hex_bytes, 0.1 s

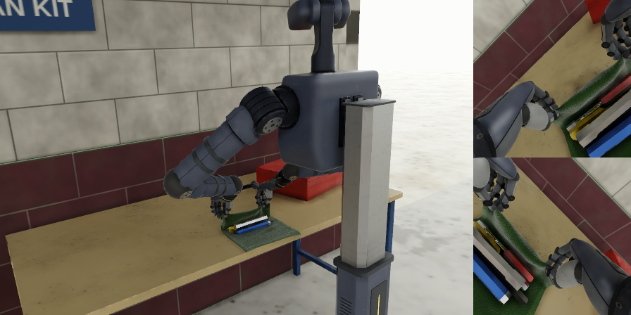R 89 632 1565, -13 99 11, -75 -17 64, 0, tips 19 45 121, 23 61 126, 4 58 125, -13 53 121, -28 55 110. L -75 628 1464, -7 98 16, 40 18 -90, 0, tips 16 -43 122, 20 -58 126, 3 -55 126, -12 -50 122, -28 -52 110. Base. Camera 697, -1 25 97, 100 4 0

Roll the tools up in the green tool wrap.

8117D07DC7BC802801FFF80080080080080080080080080080080080080080080081383D7DA83F8097FEFFF80080080080080080080080080080080C800800800800800800800
